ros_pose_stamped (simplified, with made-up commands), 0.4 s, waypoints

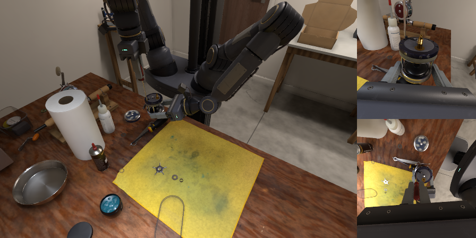R 450 74 246, -3 8 -100, -93 -38 0, 11. L 412 99 73, 30 -89 -34, -95 -32 0, 69. Base. Camera 863 514 594, -60 -41 -69, -56 83 0
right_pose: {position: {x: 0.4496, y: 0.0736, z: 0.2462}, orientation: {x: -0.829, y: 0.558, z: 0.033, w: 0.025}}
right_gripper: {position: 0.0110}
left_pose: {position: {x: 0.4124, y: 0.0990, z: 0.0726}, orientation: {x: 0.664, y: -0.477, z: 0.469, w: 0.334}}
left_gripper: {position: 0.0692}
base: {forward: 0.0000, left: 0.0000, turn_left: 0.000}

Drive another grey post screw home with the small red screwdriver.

right_pose: {position: {x: 0.4511, y: 0.0765, z: 0.2461}, orientation: {x: -0.994, y: 0.103, z: 0.016, w: 0.038}}
right_gripper: {position: 0.0000}
left_pose: {position: {x: 0.4123, y: 0.0991, z: 0.0732}, orientation: {x: 0.664, y: -0.477, z: 0.470, w: 0.334}}
left_gripper: {position: 0.0594}
